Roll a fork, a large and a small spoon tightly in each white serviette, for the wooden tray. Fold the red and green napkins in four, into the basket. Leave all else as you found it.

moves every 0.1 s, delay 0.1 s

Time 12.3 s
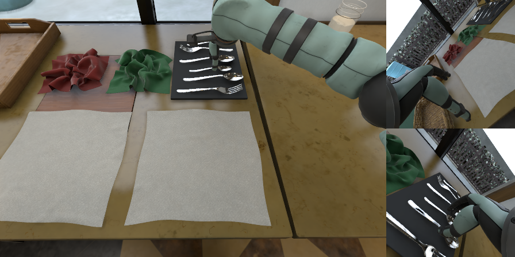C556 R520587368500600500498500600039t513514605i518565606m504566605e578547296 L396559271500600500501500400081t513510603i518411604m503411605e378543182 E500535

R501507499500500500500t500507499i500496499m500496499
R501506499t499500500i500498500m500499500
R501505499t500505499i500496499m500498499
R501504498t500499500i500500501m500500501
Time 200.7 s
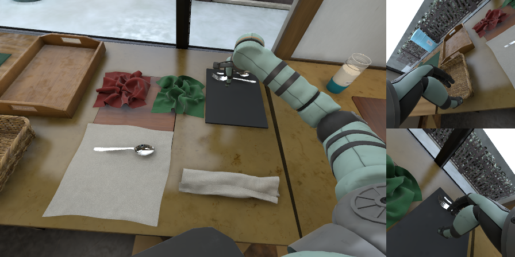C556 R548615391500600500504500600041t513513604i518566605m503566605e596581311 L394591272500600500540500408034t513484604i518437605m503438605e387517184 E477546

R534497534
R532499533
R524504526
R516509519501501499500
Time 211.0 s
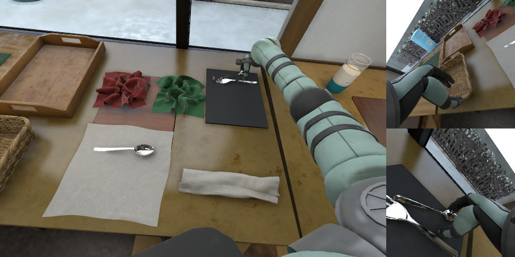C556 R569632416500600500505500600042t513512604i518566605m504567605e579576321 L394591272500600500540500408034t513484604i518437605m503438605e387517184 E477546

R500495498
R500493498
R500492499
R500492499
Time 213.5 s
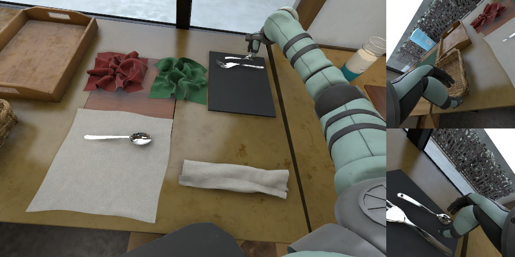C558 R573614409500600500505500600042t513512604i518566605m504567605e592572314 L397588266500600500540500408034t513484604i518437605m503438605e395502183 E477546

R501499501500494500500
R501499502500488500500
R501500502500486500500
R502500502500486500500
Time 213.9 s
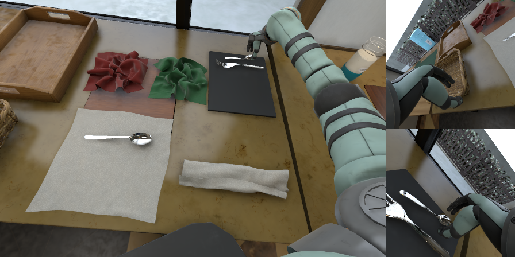C559 R573615410500600500491500600042t513512604i518566605m504567605e591571315 L397588266500600500540500408034t513484604i518437605m503438605e395503183 E477546

R501500502500486501500
R500500502500487501500
R501502501500492500500
R501502499
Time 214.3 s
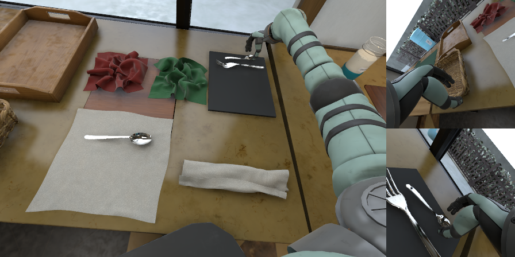C559 R573616412499600500474500596042t513512604i518566605m504567605e588570317 L397588266500600500540500408034t513484604i518437605m503438605e395503183 E477546

R500503498
R500504498
R500504499
R500503499
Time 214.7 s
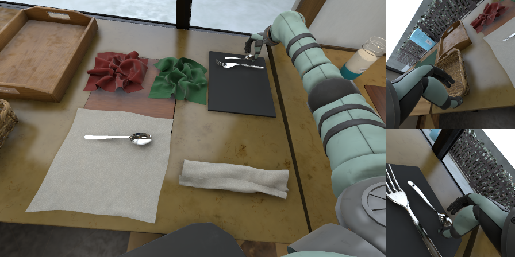C559 R573618412500600500473500596042t513512604i518566605m504567605e588571317 L397588266500600500540500408034t513484604i518437605m503438605e395503183 E477546

R500501498
hold
hold
hold
Rt500505500i500495500m500495500
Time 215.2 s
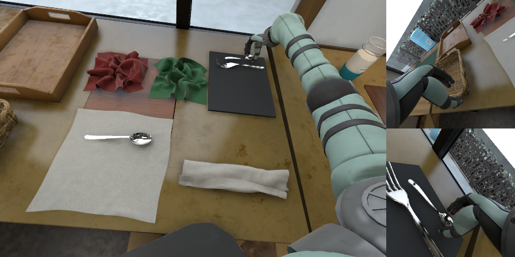C558 R573619412500600500474500596041t513513604i518566605m504567605e588571317 L397588266500600500540500408034t513484604i518437605m503438605e395503183 E477546

hold
Ri500495500m500495500 L500498499
Rt500504500i500495500m500495500
Rt500504500i500499500m500495500
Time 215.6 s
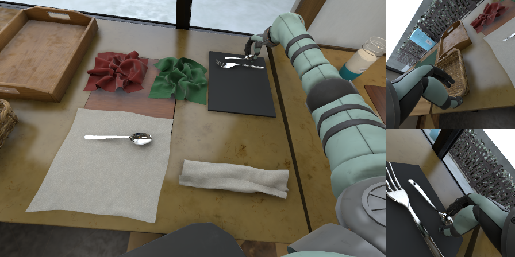C558 R573619412500600500474500596032t513516604i518562606m504561605e588571317 L397588266500600500540500408034t513484604i518437605m503438605e395503183 E477546

Rm500495500
Rt500504500i500501500m499500500
Rt500504500
Rm500501500
Rt500504500
Rt500504500
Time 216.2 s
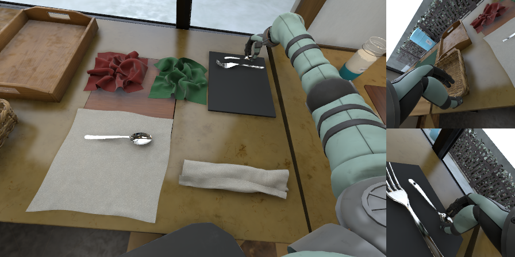C558 R573619412500600500474500596027t513521604i518562606m503560605e588571317 L397588266500600500540500408034t513484604i518437605m503438605e395503184 E477546

Rt499504500
Rt499504500
Rt500502499i500497499m500498499
Rt500505499i500494499m500496499
Rt500505498
hold
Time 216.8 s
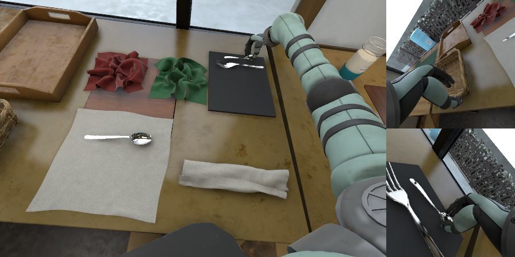C558 R573619412500600500474500596024t513523604i518559605m503560605e588571317 L397588266500600500540500408034t513484604i518437605m503438605e395503183 E477546

Rt500505499
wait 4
R500499499
R500498499
hold
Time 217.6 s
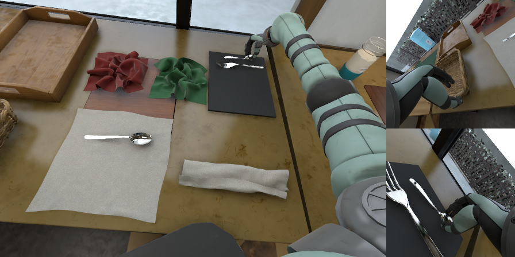C558 R573619412500600500474500596023t513524604i518559605m503559605e587571317 L397588266500600500540500408034t513484604i518437605m503438605e395503184 E477546

R500497498
R500495498
R500493498t501505499i499497500m500497500
R500491498
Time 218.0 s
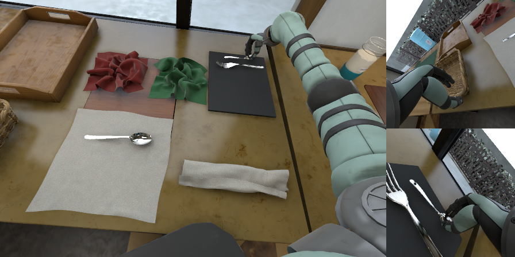C559 R573617411500600500474500596017t513527604i518557605m503557605e588571317 L397588266500600500540500408034t513484604i518437605m503438605e395502183 E477546

R500491498t500504499i500497499
R500491497t500504499i500497499m500498499
R501491497t499497501i500500501m500498500
R500492498t499499501i500499501m500496500
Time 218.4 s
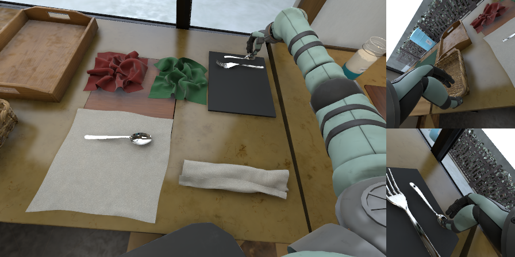C559 R573614411500600500474500596011t514531603i517554604m503554605e590570316 L397588266500600500540500408034t513484604i518437605m503438605e395502183 E477546

Rt499499502i500498501m500496501
Rt500501501i500495500m500496500
Rt500503500i500495500m500495500
Rt500505500i500494500m500495500
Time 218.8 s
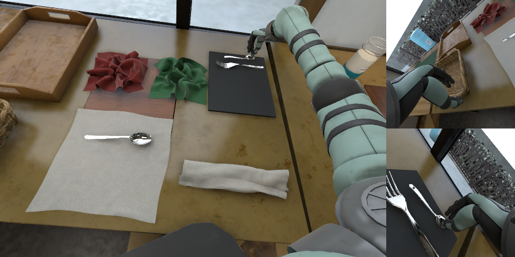C559 R573613411500600500474500596008t513530605i517550605m503550605e590570316 L397588266500600500540500408034t513484604i518437605m503438605e395502183 E477546

Ri500495500m500495500
Rt500504500i501495500m500495500
Rt500500501i501500501m500496499
Rt499488503i500514503m501491491
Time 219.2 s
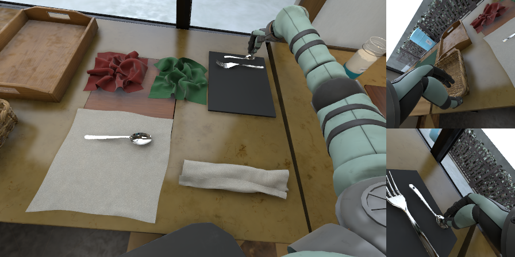C559 R573613411500600500474500596000t513534605i518546606m503544605e590570316 L397588266500600500540500408034t513484604i518437605m503438605e395502183 E477546

Rt499472502i499530502m501488476
Rt500462498i498537498m501493464
Rt501469497i496525497m501500470
Rt501479496i496517496
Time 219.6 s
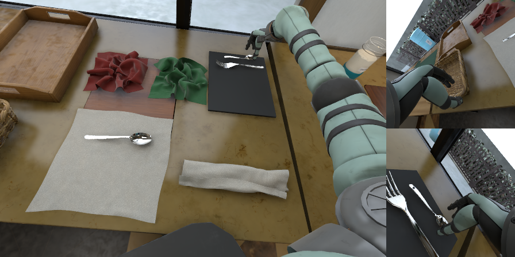C559 R573613411500600500474500596045t513500606i516581607m505533570e590570316 L397588266500600500540500408034t513484604i518437605m503438605e395502183 E477546

hold
Ri498505498m500501497
Rm500501497
Rt500501500i499499500
Rt500508500i500494500
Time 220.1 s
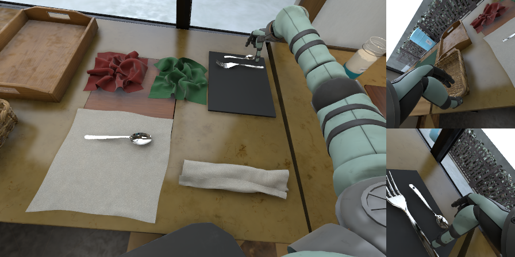C559 R573613411500600500474500596058t513490603i513586605m505536563e590570316 L397588266500600500540500408034t513484604i518437605m503438605e395502183 E477546

R498498498500501500500t500512496i500489493
R497498498t500515489i500489490
R498499498500501500500t500512487i500490486
R498499498500502500500t500511490i500491491
